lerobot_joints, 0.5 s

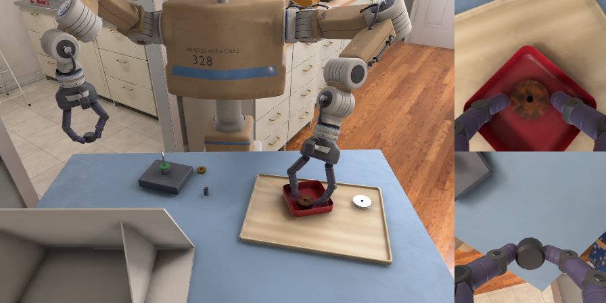R joints 132 13 -146 69 -62 52 -172, 491 -293 151, 0 0 -100, 66 -75 0, 22, tips 0 -20 145, 0 19 146. L joints 113 40 -129 96 -36 -1 -152, 542 266 29, 45 -24 -86, -47 -88 0, 43, tips 0 30 146, 0 -30 146. Torso joints 468. Base. Camera 1201 187 609, -81 -14 -56, -13 99 -5
{"right_j1.pos": 131.7, "right_j2.pos": 12.8, "right_j3.pos": -146.2, "right_j4.pos": 68.8, "right_j5.pos": -61.8, "right_j6.pos": 51.8, "right_j7.pos": -171.8, "right_grip.pos": 18, "right_thumb_x.pos": 0.0, "right_thumb_y.pos": -19.8, "right_thumb_z.pos": 145.2, "right_index_x.pos": 0.0, "right_index_y.pos": 18.9, "right_index_z.pos": 146.1, "left_j1.pos": 113.4, "left_j2.pos": 40.4, "left_j3.pos": -129.2, "left_j4.pos": 95.8, "left_j5.pos": -36.0, "left_j6.pos": -0.5, "left_j7.pos": -151.9, "left_grip.pos": 34, "left_thumb_x.pos": 0.0, "left_thumb_y.pos": 29.6, "left_thumb_z.pos": 145.7, "left_index_x.pos": 0.0, "left_index_y.pos": -30.3, "left_index_z.pos": 146.4, "t1.pos": 468.2, "forward.pos": 0.0, "left.pos": 0.0, "turn_left.pos": 0.0}

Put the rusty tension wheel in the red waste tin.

{"right_j1.pos": 131.7, "right_j2.pos": 12.8, "right_j3.pos": -146.2, "right_j4.pos": 68.7, "right_j5.pos": -61.8, "right_j6.pos": 51.8, "right_j7.pos": -171.8, "right_grip.pos": 6, "right_thumb_x.pos": 0.0, "right_thumb_y.pos": -5.7, "right_thumb_z.pos": 139.4, "right_index_x.pos": 0.0, "right_index_y.pos": -3.8, "right_index_z.pos": 136.6, "left_j1.pos": 118.1, "left_j2.pos": 40.6, "left_j3.pos": -127.7, "left_j4.pos": 96.5, "left_j5.pos": -40.1, "left_j6.pos": 2.7, "left_j7.pos": -150.4, "left_grip.pos": 37, "left_thumb_x.pos": 0.0, "left_thumb_y.pos": 31.6, "left_thumb_z.pos": 145.7, "left_index_x.pos": 0.0, "left_index_y.pos": -30.2, "left_index_z.pos": 146.4, "t1.pos": 468.3, "forward.pos": 0.1, "left.pos": -0.1, "turn_left.pos": 0.0}
